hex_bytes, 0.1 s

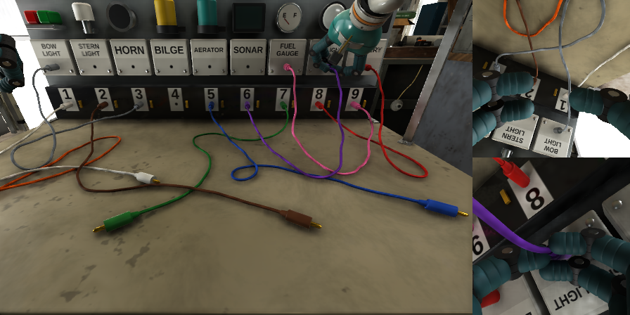R 215 61 541, -1 64 77, -83 -44 36, 0, tips 0 -9 129, 12 6 127, -12 -2 127. L -336 60 312, 0 74 67, -93 24 -26, 26, tips 0 22 130, 12 -21 130, -12 -21 130. Base. Head 0 29. Camera 193, 0 48 88, 100 0 0

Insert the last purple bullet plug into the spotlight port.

800800800800800800FFF800800800800800800800800800800800800800800800CB9800800800800800800800800800800800800800800
